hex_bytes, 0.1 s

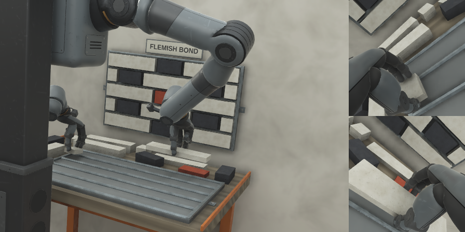R 50 382 1359, 1 100 1, 39 -1 92, 49, tips 17 14 124, 27 80 125, 6 80 125, -14 43 56. L -341 439 1475, 0 100 0, -41 0 -91, 44, tips 17 -16 124, 26 -75 125, 6 -78 125, -13 -42 58. Base. Camera 489, 2 19 98, 100 -10 0

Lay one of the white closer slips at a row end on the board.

78D6C587880B800810A55800800800800800800800800800800800800800800800800800800B1B80080080080080080080080080080180580E800800800
